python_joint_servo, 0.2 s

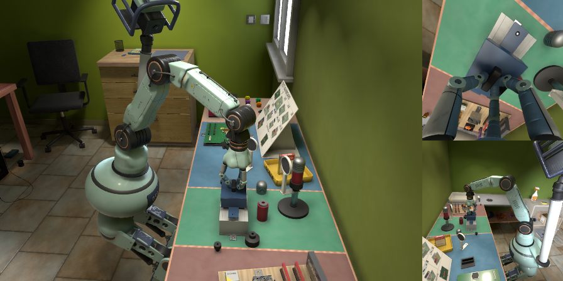R joints 27 16 86 3 69 -38, 441 -230 138, -5 -2 -100, 98 17 -5, 9, tips 0 -17 147, 5 9 144, -7 9 144. Torso joints 127. Base. Camera 557 -1151 820, -19 86 -48, 98 20 -2
arm.servo_j([0.478, 0.284, 1.500, 0.057, 1.205, -0.661])
arm.gripper.move(0.009)
arm.move_thumb(0.000, -0.017, 0.147)
arm.move_index(0.005, 0.009, 0.144)
arm.move_middle(-0.007, 0.009, 0.144)
torso.move(0.127)
base.move(0.000, 0.000, 0.000)

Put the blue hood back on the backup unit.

arm.servo_j([0.472, 0.286, 1.512, 0.051, 1.187, -0.653])
arm.move_thumb(0.000, 0.009, 0.132)
arm.move_index(-0.013, -0.008, 0.128)
arm.move_middle(0.012, -0.007, 0.128)
